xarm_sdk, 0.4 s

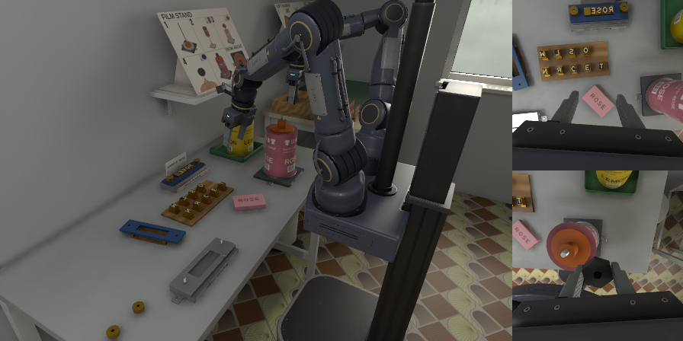R 388 -172 304, 6 2 -100, 20 -98 -1, 44. L 434 158 244, 28 -3 -96, -11 -99 0, 60. Base. Camera -169 988 689, 46 -75 -48, -85 -53 2
right.set_servo_cartesian([388.0, -171.9, 304.3, -179.4, -3.7, 11.3])
right.set_gripper_position(337)
left.set_servo_cartesian([434.1, 157.9, 243.6, 179.7, -16.2, -6.2])
left.set_gripper_position(467)
base.move(0.0, 0.0, 0.0)

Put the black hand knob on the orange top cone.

right.set_servo_cartesian([392.3, -125.1, 296.6, -179.8, -0.7, 27.3])
right.set_gripper_position(263)
base.move(0.1, -0.2, 0.0)
